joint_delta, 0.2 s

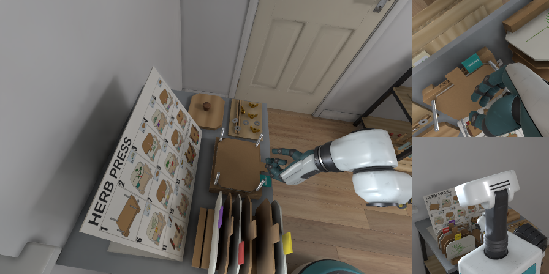R joints 15 29 95 12 -82 -92, 494 -502 133, 35 -80 -49, 30 59 -75, 13, tips 15 33 124, 24 61 126, 6 61 125, -10 40 66, -21 39 60. Torso joints 400. Base. Camera 746 -232 608, -11 -58 -80, -99 9 8

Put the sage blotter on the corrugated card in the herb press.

R564485446525497651500t500500500i500501500m500500500l500500500 B500500500
